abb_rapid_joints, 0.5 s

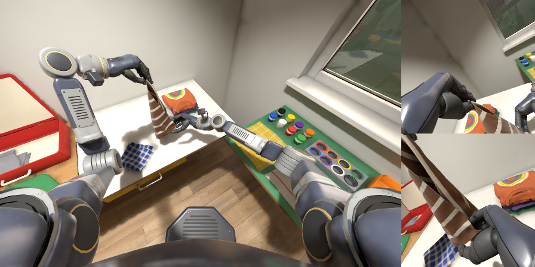R joints 22 51 -82 69 113 -28 7, 513 140 907, -35 84 -41, 93 38 -1, 31, tips 15 24 124, 21 70 125, 4 69 125, -12 70 122, -27 73 109. L joints 29 53 -9 91 64 -94 -26, 565 201 1129, 29 -38 -88, -65 59 -47, 0, tips 15 -42 124, 22 -50 126, 6 -47 126, -12 -47 122, -27 -49 110. Torso joints 580. Base. Head 0 54. Camera 107 1 1431, 58 0 -82, 0 -100 0
T_ROB_R: MoveAbsJ [21.5,50.5,-82.0,68.7,112.9,-27.6,6.5], vmax, fine, tool0;
T_ROB_R: g_MoveTo 31.0;
T_ROB_R: Set_thumb [15.0,23.6,124.1];
T_ROB_R: Set_index [20.8,69.9,125.1];
T_ROB_R: Set_middle [4.4,69.4,125.4];
T_ROB_R: Set_ring [-12.3,70.4,121.6];
T_ROB_R: Set_little [-27.4,72.6,109.1];
T_ROB_L: MoveAbsJ [28.8,53.3,-9.1,91.3,64.3,-93.6,-26.5], vmax, fine, tool0;
T_ROB_L: g_MoveTo 0.0;
T_ROB_L: Set_thumb [15.4,-42.4,124.4];
T_ROB_L: Set_index [21.9,-50.5,125.7];
T_ROB_L: Set_middle [5.7,-47.0,126.0];
T_ROB_L: Set_ring [-12.5,-47.2,121.9];
T_ROB_L: Set_little [-27.0,-49.2,109.6];
Set_torso [579.6];
Set_base [0.0,0.0,0.0];
Set_head [0.1,54.4];

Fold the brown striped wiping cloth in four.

T_ROB_R: MoveAbsJ [21.5,50.5,-82.0,68.7,113.0,-27.6,6.5], vmax, fine, tool0;
T_ROB_R: g_MoveTo 17.1;
T_ROB_R: Set_thumb [15.2,29.7,124.1];
T_ROB_R: Set_index [20.8,62.4,125.1];
T_ROB_R: Set_middle [4.4,60.0,125.5];
T_ROB_R: Set_ring [-12.3,60.9,121.6];
T_ROB_R: Set_little [-27.4,63.2,109.1];
T_ROB_L: MoveAbsJ [28.8,53.4,-9.1,91.2,64.3,-93.7,-26.5], vmax, fine, tool0;
T_ROB_L: Set_thumb [20.2,-79.6,102.7];
T_ROB_L: Set_index [18.7,-28.1,114.6];
T_ROB_L: Set_middle [4.8,-35.6,119.4];
T_ROB_L: Set_ring [-12.4,-47.6,121.8];
Set_head [0.2,54.4];
